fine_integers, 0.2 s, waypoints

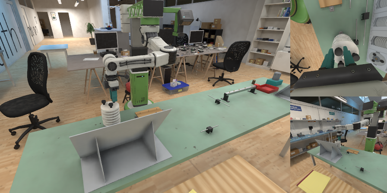R 687 -331 195, 0 -1 -100, 98 21 0, 31. Base. Camera 1511 -353 616, -86 23 -45, 26 97 0
68729,-33054,19492,19680,24419,-102,3116,0,0,0

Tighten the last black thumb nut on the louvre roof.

68751,-33067,19499,11899,29022,-83,16,18,35,1
